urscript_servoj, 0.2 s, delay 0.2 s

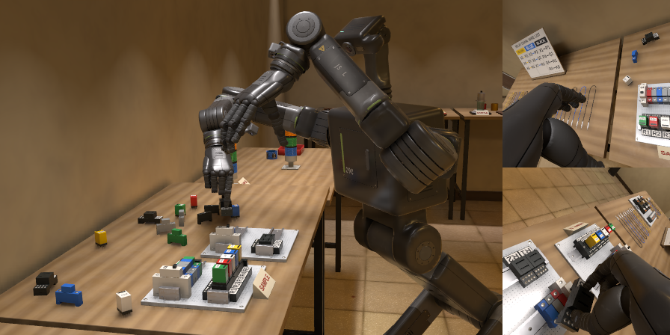R joints 118 53 -106 116 112 -50 -18, 421 -114 135, 1 0 -100, 26 96 0, 16, tips 15 23 124, 15 65 125, 7 44 63, -10 42 56, -22 42 51. L joints 105 45 -50 103 73 -112 48, 486 232 337, 0 0 -100, -100 0 0, 96, tips 15 12 123, 21 -106 124, 4 -106 125, -13 -107 122, -28 -104 102. Torso joints 222. Base. Camera 901 1178 502, -39 -90 -20, -92 40 -3
servoj([2.0559, 0.9248, -1.8514, 2.0281, 1.9622, -0.8689, -0.3137]) # right
rq_move(212) # right
set_thumb([0.015, 0.023, 0.124]) # right
set_index([0.015, 0.065, 0.125]) # right
set_middle([0.007, 0.044, 0.063]) # right
set_ring([-0.010, 0.042, 0.056]) # right
set_little([-0.022, 0.042, 0.051]) # right
servoj([1.8251, 0.7845, -0.8767, 1.7933, 1.2825, -1.9469, 0.8332]) # left
rq_move(0) # left
set_thumb([0.015, 0.012, 0.123]) # left
set_index([0.021, -0.106, 0.124]) # left
set_middle([0.004, -0.106, 0.125]) # left
set_ring([-0.013, -0.107, 0.122]) # left
set_little([-0.028, -0.104, 0.102]) # left
set_torso([0.222])
set_base([0.000, 0.000, 0.0000])

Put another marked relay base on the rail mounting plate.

servoj([1.9383, 0.8829, -1.7039, 2.0312, 2.2014, -1.0844, -0.8343]) # right
rq_move(252) # right
set_thumb([0.016, 0.038, 0.121]) # right
set_index([0.017, 0.052, 0.121]) # right
set_ring([-0.011, 0.042, 0.056]) # right
set_little([-0.021, 0.041, 0.052]) # right
set_base([0.000, 0.000, -0.0001])
